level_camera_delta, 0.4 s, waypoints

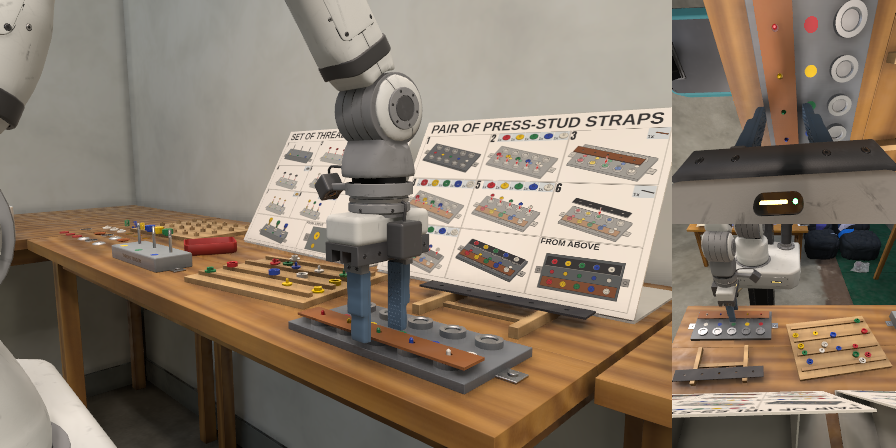R 44 182 549, 0 100 0, 73 0 68, 46. Camera 212, 0 13 99, 100 2 0

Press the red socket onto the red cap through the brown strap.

R484467525500512500481
